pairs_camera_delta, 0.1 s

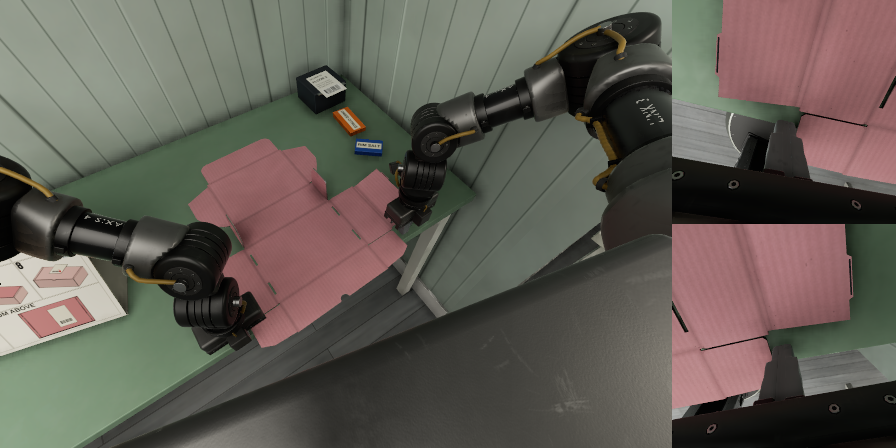R 164 10 777, 0 53 85, 81 -50 31, 0. L -186 224 642, 0 53 85, 81 -49 31, 0. Base. Head -20 58. Camera 685, 0 -53 -85

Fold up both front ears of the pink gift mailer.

R: position x=-2 y=+6 z=+7 | L: position x=+2 y=+4 z=+9 | base forward=+0 left=+0 turn_left=+0.0 | head pan=+0.1 tilt=+0.0
